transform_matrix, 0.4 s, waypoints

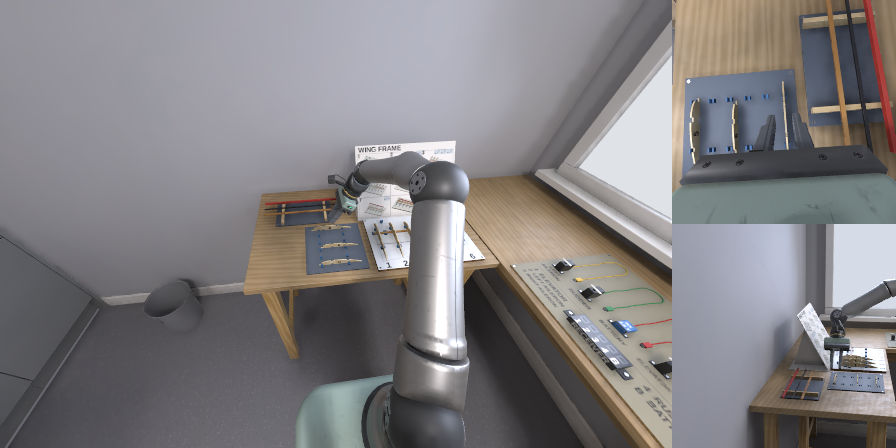R 659 73 920, 0 51 -86, 100 0 0, 24. Base. Camera 14 140 1501, 72 -9 -69, -12 -99 0
matrix: -0.004 1.000 0.000 0.659 0.858 0.004 0.513 0.073 0.513 0.002 -0.858 0.920; gripper: 0.024
base: 0.000 0.000 0.000

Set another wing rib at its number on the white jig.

matrix: 0.006 1.000 0.005 0.659 0.858 -0.007 0.514 0.086 0.514 0.002 -0.858 0.875
